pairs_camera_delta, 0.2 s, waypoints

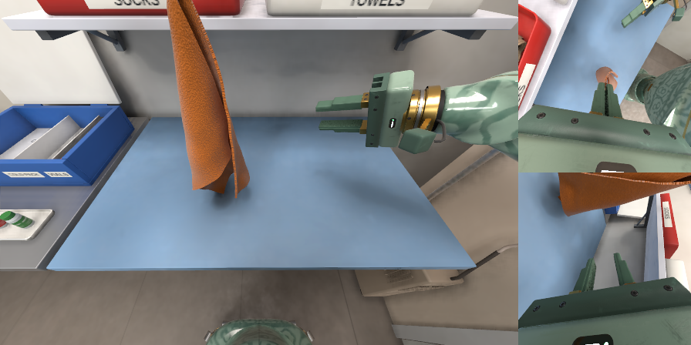R 127 -109 334, -82 -14 56, -38 -60 -70, 34. L -97 -211 163, 31 48 82, 27 78 -56, 3. Base. Head 0 50. Camera 1229, 0 -64 -77

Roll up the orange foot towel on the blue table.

R: position x=+0 y=+0 z=+0 | L: position x=+2 y=-3 z=-6 rotation rx=-4.5 ry=-6.8 rz=-11.9 grip=-3 | base forward=+0 left=+0 turn_left=+0.0
